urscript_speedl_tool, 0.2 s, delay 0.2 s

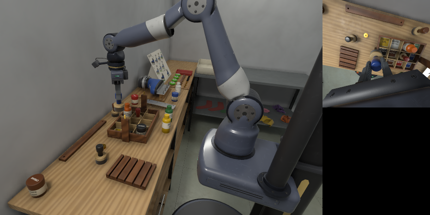R -175 320 733, 0 100 0, -26 0 97, 28. Base. Camera 564, 2 45 89, 100 -5 0

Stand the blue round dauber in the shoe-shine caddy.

speedl(in_tool([-0.140, 0.190, -0.001, 0.03, 0.00, -0.36]), a=5)
rq_move(255)
set_base([0.000, 0.000, 0.00])
